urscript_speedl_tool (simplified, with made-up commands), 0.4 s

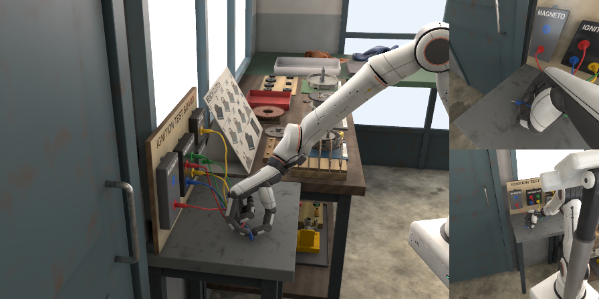R 60 717 1036, -1 90 -44, -100 -4 -5, 0, tips 25 51 155, 26 77 157, 10 64 89, -14 61 80, -31 59 72. Base. Camera 724, 0 41 91, 100 1 0

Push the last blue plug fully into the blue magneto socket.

speedl(in_tool([0.060, 0.024, -0.107, -0.02, 0.13, 0.33]), a=5)
rq_move(255)
set_thumb([0.002, -0.006, 0.003])
set_index([0.000, 0.007, 0.003])
set_middle([0.000, -0.003, 0.011])
set_ring([0.001, -0.004, 0.009])
set_little([0.000, -0.001, 0.003])
set_base([0.000, 0.000, 0.000])
